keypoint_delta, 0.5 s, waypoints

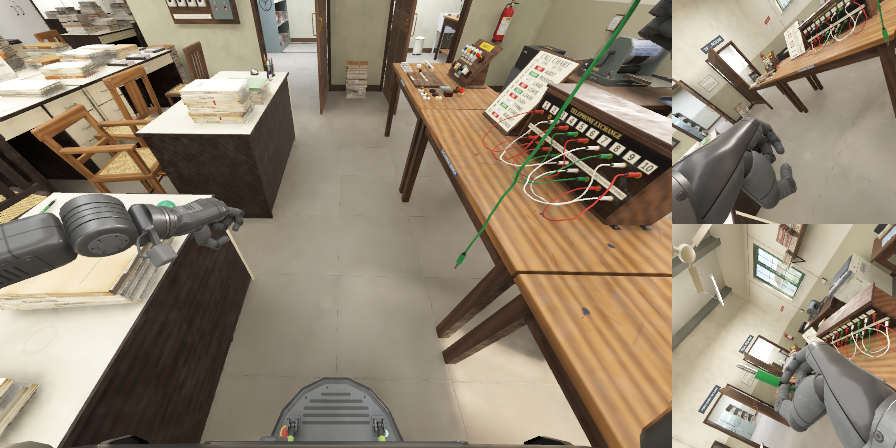R 324 -17 350, -34 -20 92, 94 0 34, 0, tips 17 37 107, 19 52 108, 6 45 63, -10 43 56, -22 42 51. L -242 402 335, 15 97 21, -56 26 -79, 7, tips 18 -31 106, 18 -63 108, 6 -43 74, -10 -40 66, -21 -39 60. Base. Head 0 46. Camera 610, 0 74 68, 100 0 0

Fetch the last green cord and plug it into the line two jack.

R500499498500500499500500499t502508496i501493496m500500500r500500500l500500500 L500499498497502497502499504t500500500i500500500m500500500r500500500l500500500 B499500500
